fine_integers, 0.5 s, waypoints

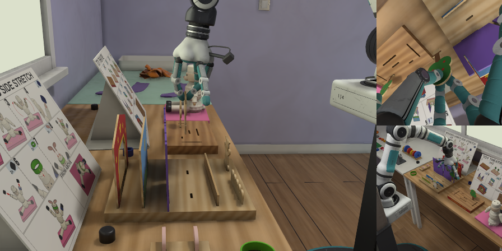R 602 -85 185, 15 -1 -99, 98 -15 15, 3, tips 0 -3 145, 112 -36 129, 7 11 147, -6 11 146, -112 -36 129. Base. Camera 812 851 399, -21 -93 -30, -98 22 2
60236,-8519,18521,22956,19805,1622,334,0,-272,14478,11186,-3621,12926,670,1148,14674,-622,1140,14650,-11186,-3623,12926,0,0,0

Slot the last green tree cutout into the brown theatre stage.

58815,-18372,15700,22934,19651,1721,0,0,1650,13066,11214,-3625,12902,-35,-175,13851,77,-257,13764,-11214,-3625,12902,0,15,-1
